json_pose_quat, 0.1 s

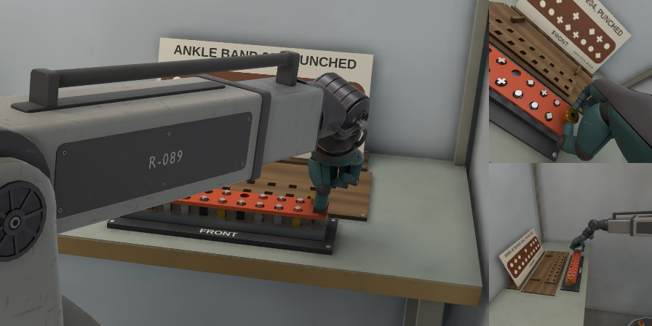R 723 13 47, -1 1 -100, 93 37 -1, 4, tips 17 30 104, 18 65 105, 7 32 71, -8 28 64, -17 31 56. Base. Camera -280 -465 604, 78 48 -41, 53 -84 3
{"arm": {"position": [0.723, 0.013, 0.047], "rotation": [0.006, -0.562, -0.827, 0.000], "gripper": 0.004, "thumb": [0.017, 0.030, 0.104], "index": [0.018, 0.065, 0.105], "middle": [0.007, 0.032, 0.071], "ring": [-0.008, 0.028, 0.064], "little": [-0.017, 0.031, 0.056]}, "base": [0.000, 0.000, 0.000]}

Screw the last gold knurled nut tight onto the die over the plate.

{"arm": {"position": [0.722, 0.014, 0.048], "rotation": [0.001, -0.726, -0.687, -0.001], "gripper": 0.000, "thumb": [0.019, 0.040, 0.099], "index": [0.020, 0.054, 0.099], "middle": [0.007, 0.033, 0.071], "ring": [-0.008, 0.029, 0.064], "little": [-0.017, 0.031, 0.057]}}
